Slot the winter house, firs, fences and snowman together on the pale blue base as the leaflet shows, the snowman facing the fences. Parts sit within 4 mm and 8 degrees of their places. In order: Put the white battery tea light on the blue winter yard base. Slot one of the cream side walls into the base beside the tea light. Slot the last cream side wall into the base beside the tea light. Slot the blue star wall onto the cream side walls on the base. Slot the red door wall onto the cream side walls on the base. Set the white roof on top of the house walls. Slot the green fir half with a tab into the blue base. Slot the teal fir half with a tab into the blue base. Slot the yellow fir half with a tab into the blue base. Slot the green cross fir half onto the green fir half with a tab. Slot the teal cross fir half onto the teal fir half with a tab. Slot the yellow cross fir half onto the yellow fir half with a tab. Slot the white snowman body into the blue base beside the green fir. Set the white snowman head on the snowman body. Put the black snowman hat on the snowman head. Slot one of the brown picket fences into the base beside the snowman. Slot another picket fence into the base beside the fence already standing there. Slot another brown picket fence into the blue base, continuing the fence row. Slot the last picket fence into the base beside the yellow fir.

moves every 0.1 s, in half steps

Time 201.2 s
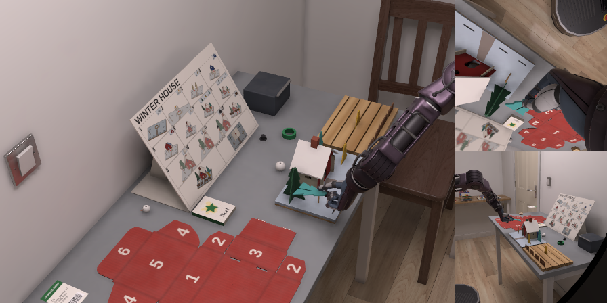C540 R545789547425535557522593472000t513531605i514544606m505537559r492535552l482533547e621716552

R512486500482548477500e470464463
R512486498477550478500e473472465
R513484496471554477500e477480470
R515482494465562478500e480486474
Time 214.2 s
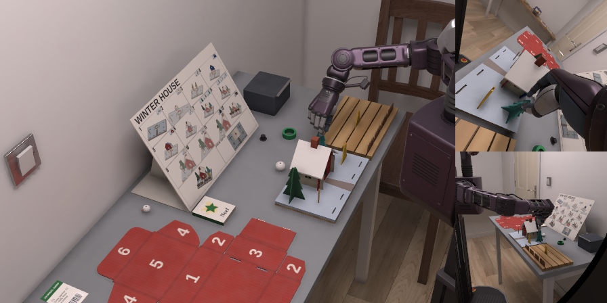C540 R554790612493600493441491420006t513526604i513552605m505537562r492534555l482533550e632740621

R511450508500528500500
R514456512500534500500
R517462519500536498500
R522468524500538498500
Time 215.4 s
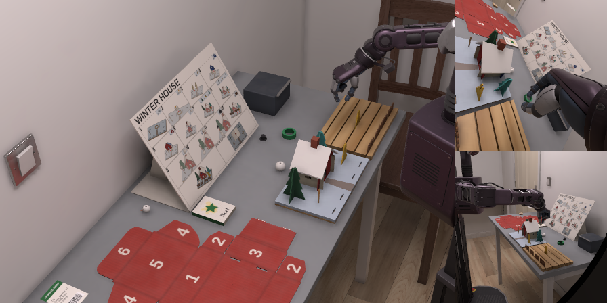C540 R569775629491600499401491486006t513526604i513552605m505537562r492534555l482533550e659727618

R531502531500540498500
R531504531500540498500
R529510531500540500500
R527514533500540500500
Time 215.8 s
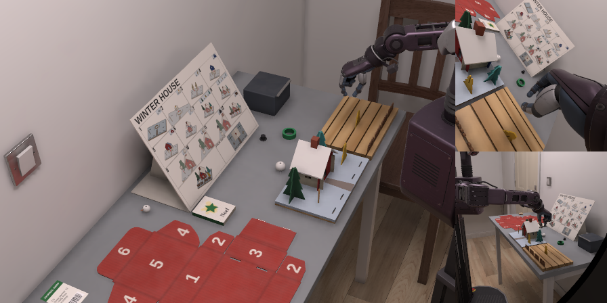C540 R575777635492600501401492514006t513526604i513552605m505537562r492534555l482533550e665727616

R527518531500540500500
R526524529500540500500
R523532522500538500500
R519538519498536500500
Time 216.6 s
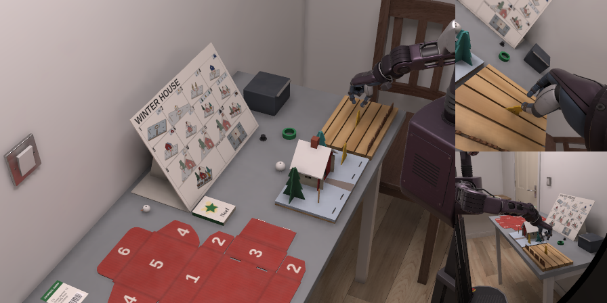C540 R583793644493600503417493555006t513526604i513552605m505537562r492534555l482533550e668733615

R498526498
R498510498502500500500
hold
hold
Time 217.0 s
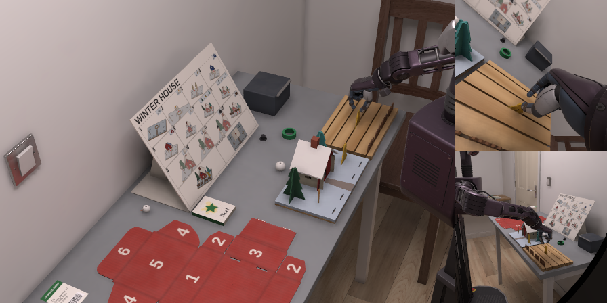C540 R583796645493600504417492556006t513526604i513552605m505537562r492534555l482533550e668734615

hold
hold
R500506498e500498500
R501516496e496502501
R501528496e496508501
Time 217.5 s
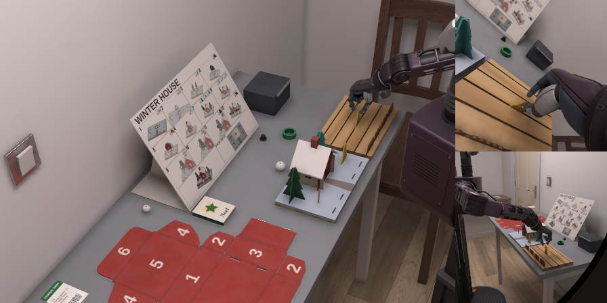C540 R583798644493600504417492555006t513526604i513552605m505537562r492534555l482533550e668734615

R500534498
R500528498
R498516500
R498508498
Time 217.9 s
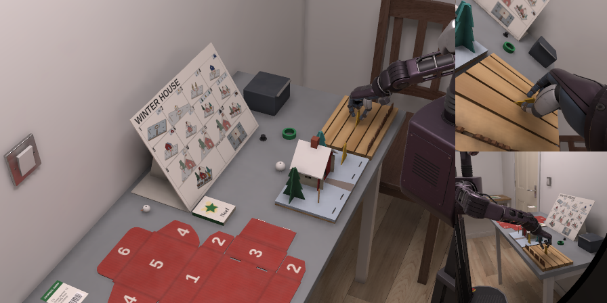C540 R583803645493600504417492556006t513526604i513552605m505537562r492534555l482533550e667737615

hold
hold
Rt499503500i500496500
hold
Rt500503500i501496500
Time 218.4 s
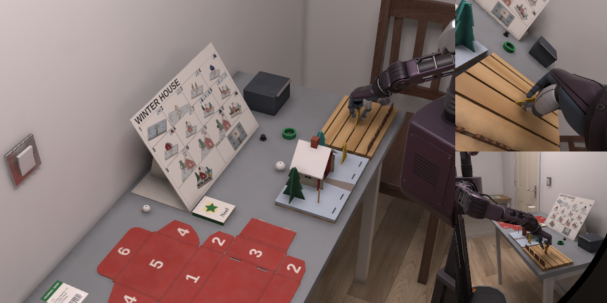C540 R583804644493600504417492555003t512528604i513549605m505537562r492534555l482533550e666737615

Rt500503500i500496500
Rt500503500i500496500
Rt500503500i500496500
Rt500503501i501496500
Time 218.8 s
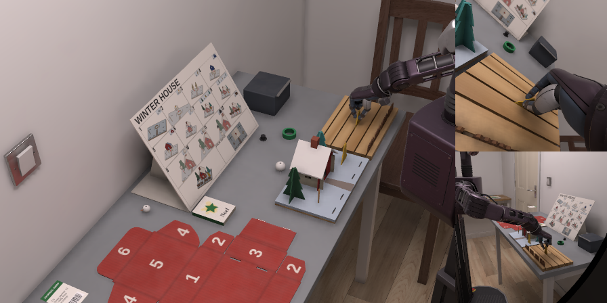C540 R583804644493600504417492555000t512531604i514545606m505537562r492534555l482533550e666737615

Rt500503501
Rt500502499i500497499
Rm500500498r500500499l500500499
Rt501505498i501494498r500500498
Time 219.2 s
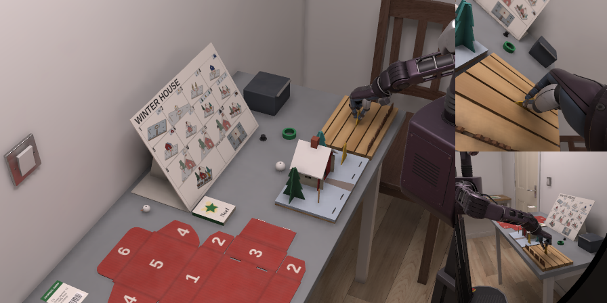C540 R583804644493600504417492555000t512531605i514544606m505537562r492534555l482533550e666737615

Rt501506499m500500498l500500498
R498498498r500501498
R498494498
R498488498
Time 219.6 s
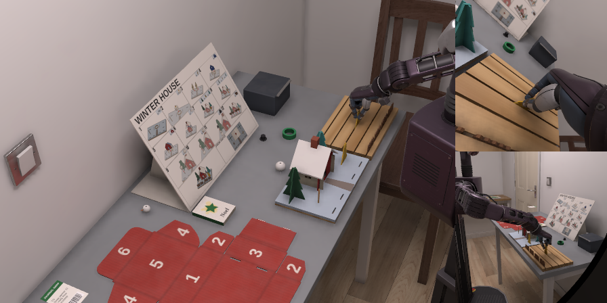C540 R583803644493600504417492555000t513532605i514544606m505537560r492534553l482533548e666737615

R500478498
R500472498
R500474498
R498480498
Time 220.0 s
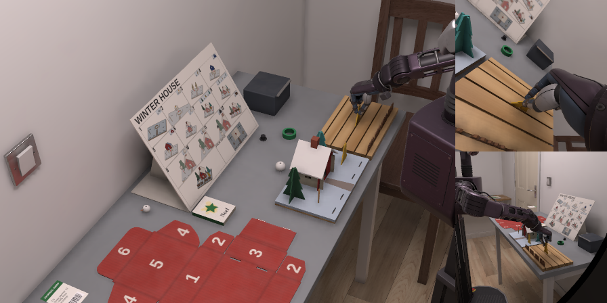C540 R583798644493600504417492555000t513532605i514544606m505537560r492535552l482533548e668735615

R498486498
hold
hold
hold
R497494493500498500500
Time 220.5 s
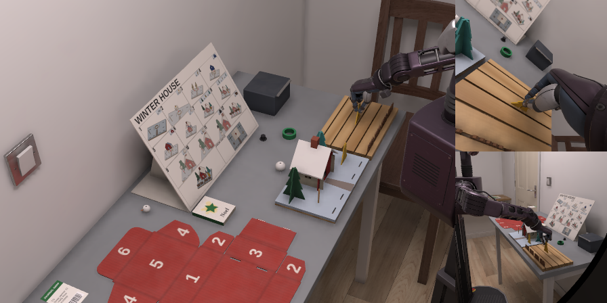C540 R583797644493600504417492555000t513532605i514544606m505537560r492535552l482533548e668734615

R496486489500496500500
R495480483500488500500
R492480476500482500500
R490480472500474500500
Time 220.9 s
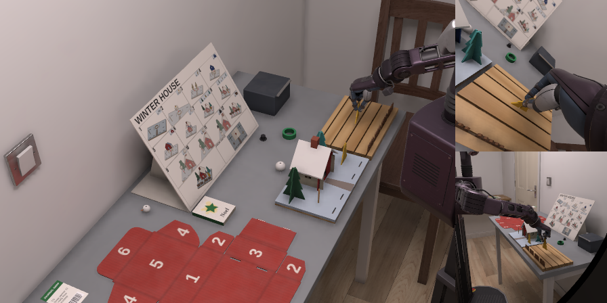C540 R582794641493600503412492547000t513532605i514544606m505537560r492535552l482533548e668733615

R489482470500468500500
R489482470500464500500
R489482468500462498500
R489482468500462498500e492482501
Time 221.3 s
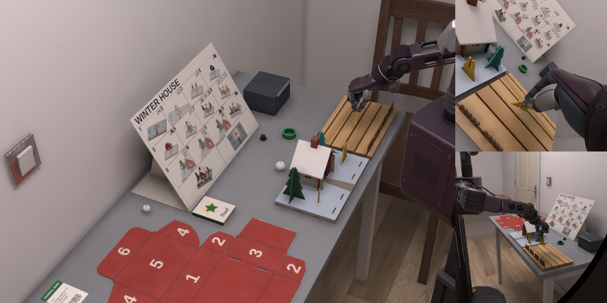C540 R580790635493600502403493524000t513532605i514544606m505537560r492535552l482533548e668731615

R489484466500460500500
R487484467500460500500
R489484468500460500500
R489486468500460498500
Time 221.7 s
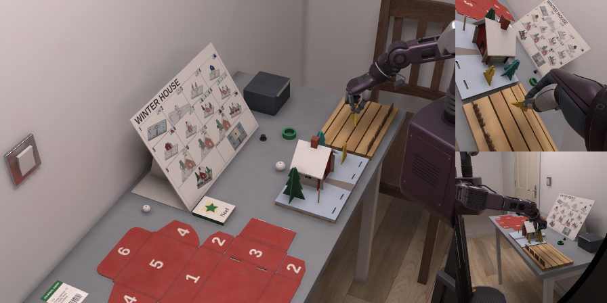C540 R578787629493600500400493496000t513532605i514544606m505537560r492535552l482533548e667729615

R489486466500460498500
R487486466500462498500
R489486466500462500500
R489486468500462500500
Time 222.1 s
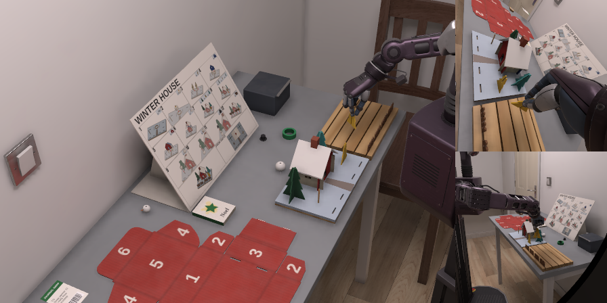C540 R576784622494600498405494470000t513532605i514544606m505537560r492535552l482533548e663730617

R489486468500460500500
R487486467500460498500e474494508
R487488466500462498500
R487488466500462500500
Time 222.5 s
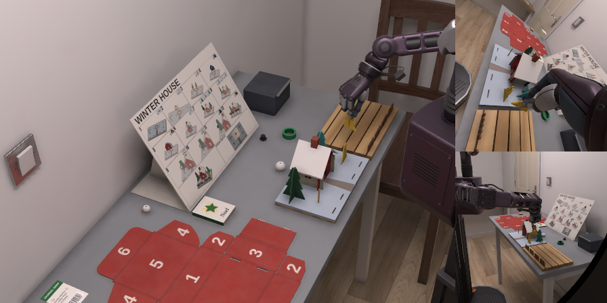C540 R574782616495600497417494445000t513532605i514544606m505537560r492535552l482533548e658729619

R489488466500462500500
R489488466502462500500
R487490466502464498500
R488492464500470498500
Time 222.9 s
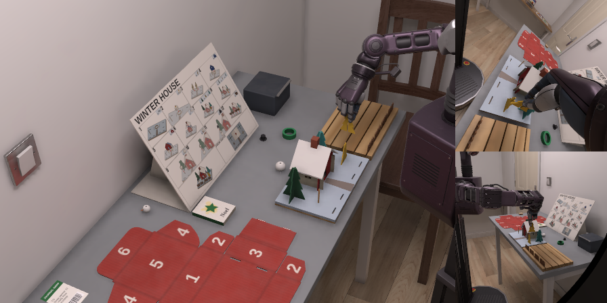C540 R571780609496600497434495425000t513532605i514544606m505537560r492535552l482533548e652730620

R486496461500476500500
R489508468500486500500
R493520479500494500500e492502501
R498524489
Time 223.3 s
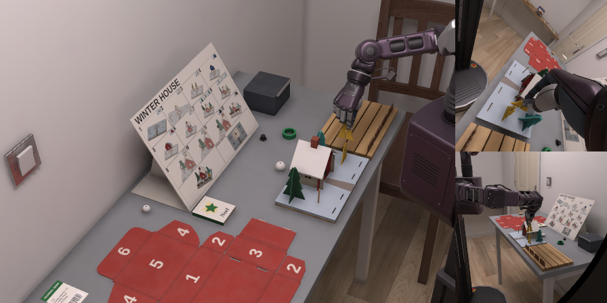C540 R570782604497600496441495420000t513532605i514544606m505537560r492535552l482533548e647730621

R499522494
R499514496
hold
hold
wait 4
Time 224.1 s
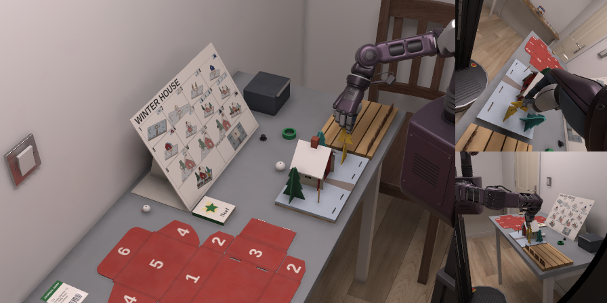C540 R570784603497600496441495420000t513532605i514544606m505537560r492535552l482533548e647731621

R500502498
R500506500
R500508500
R500506498
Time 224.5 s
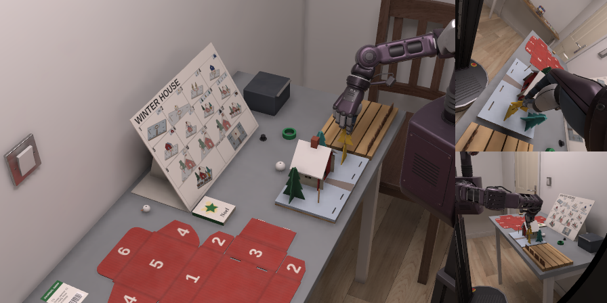C540 R570786604497600496441495420000t513532605i514544606m505537560r492535552l482533548e647732621

R501506496
R501506496
R498508498
R498512498
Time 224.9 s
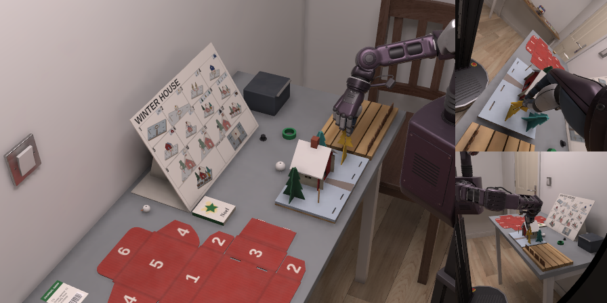C540 R570787604497600496441495420000t513532605i514544606m505537560r492535552l482533548e647733621

R498516498
R500520498
R500520498
R498518498
